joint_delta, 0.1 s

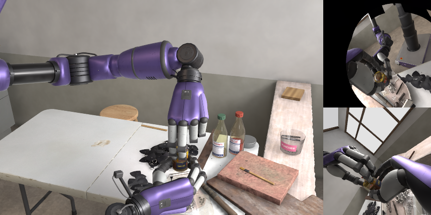R joints 16 7 -54 101 -61 -42 159, 742 138 171, 60 80 -1, 80 -60 2, 49, tips 27 40 218, 42 114 218, 11 116 218, -18 75 98, -39 73 89. L joints 77 27 -66 76 109 -93 -76, 742 148 227, 0 -3 -100, 55 83 -2, 50, tips 28 -41 218, 41 -117 220, 11 -118 219, -18 -75 98, -39 -73 89. Torso joints 463. Camera 220 -827 935, 38 81 -44, 90 -43 -2

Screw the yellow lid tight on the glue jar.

R506511499504519516497485t501517496i499495499m500495499r500500499l501500500 L503495497495499490487485t488470492i498517496m501512496r500500500l501500500
